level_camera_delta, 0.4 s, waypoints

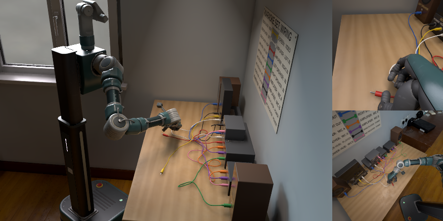R 27 936 1567, -40 86 31, 61 0 79, 11, tips 17 29 106, 18 66 108, 7 44 74, -10 40 66, -21 39 59. Base. Camera 1767, 1 46 89, 100 -2 0

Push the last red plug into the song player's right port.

R492522495500488499499t500500499i500500500m500500499r500500500l500501499 B500500500
